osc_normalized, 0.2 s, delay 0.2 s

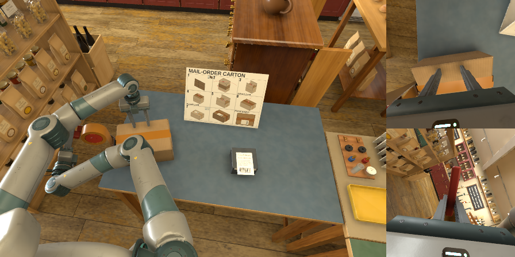R 629 256 208, 100 9 -1, 5 -48 88, 22. L 713 -36 127, -8 -1 -100, 10 -100 0, 60. Base. Camera 54 -287 1029, 57 -1 -82, -4 -100 -2

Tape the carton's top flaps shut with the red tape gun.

[-0.003, -0.001, -0.006, 0.000, 0.000, 0.000, 0.82, 0.000, 0.000, 0.000, 0.000, 0.000, 0.000, 0.06, 0.000, 0.000, 0.000]
